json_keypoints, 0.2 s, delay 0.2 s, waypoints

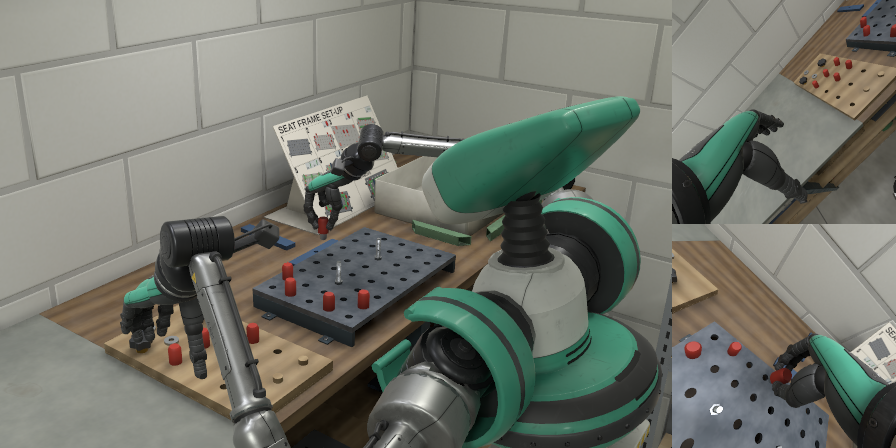R 638 -269 151, -1 0 -100, 99 13 -1, 15, tips 15 31 124, 24 61 125, 6 63 125, -10 43 56, -22 42 51. L 359 382 270, 0 0 -100, -97 24 0, 96, tips 15 12 123, 21 -106 124, 4 -106 125, -13 -107 122, -28 -104 102. Base. Camera -306 920 804, 56 -73 -40, -79 -61 1
{"right": {"points": [638.7, -269.0, 271.4, 620.4, -271.8, 151.5, 655.5, -267.1, 151.3], "thumb": [15.4, 31.2, 123.9], "index": [24.4, 60.6, 125.3], "middle": [6.1, 62.7, 125.0], "ring": [-9.8, 42.8, 55.6], "little": [-21.8, 41.5, 50.8]}, "left": {"points": [359.1, 382.6, 389.7, 303.1, 396.1, 269.5, 415.6, 368.1, 269.9], "thumb": [15.1, 12.0, 123.1], "index": [21.1, -105.7, 124.2], "middle": [4.0, -106.2, 125.3], "ring": [-12.5, -106.9, 121.5], "little": [-28.1, -104.4, 102.2]}, "base": [0.0, 0.0, 0.000]}

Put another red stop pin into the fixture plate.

{"right": {"points": [653.6, -371.0, 271.4, 642.8, -371.8, 151.4, 663.7, -370.7, 151.3], "thumb": [17.4, 48.2, 117.9], "index": [22.5, 50.9, 122.1], "middle": [5.8, 52.7, 120.9], "ring": [-9.9, 42.5, 55.8], "little": [-21.3, 41.2, 51.4]}, "left": {"points": [358.6, 382.7, 389.4, 302.7, 396.1, 269.2, 415.2, 368.2, 269.6]}, "base": [0.0, -0.1, 0.000]}
